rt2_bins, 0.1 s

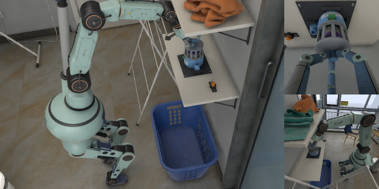R 579 6 151, 52 0 -86, 49 82 29, 20, tips 0 -14 146, 18 11 146, -17 10 146. Base. Camera 134 -1226 1245, 8 66 -75, 97 -21 -9

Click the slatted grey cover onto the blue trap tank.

0 129 128 126 128 128 128 247 129 129 127 128 128 128 127 128 128 128 128 128
